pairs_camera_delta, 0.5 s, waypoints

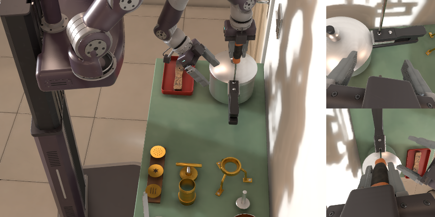R 243 -184 1783, 2 65 76, -100 4 0, 30. L 162 -124 1888, 69 65 32, -39 71 -59, 93. Base. Camera 1534, -2 -65 -76

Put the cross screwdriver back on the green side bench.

R: position x=-11 y=-17 z=-31 rotation rx=-0.4 ry=-10.7 rz=-12.2 grip=-9 | L: position x=+0 y=+0 z=+0 | base forward=+0 left=+0 turn_left=+0.0
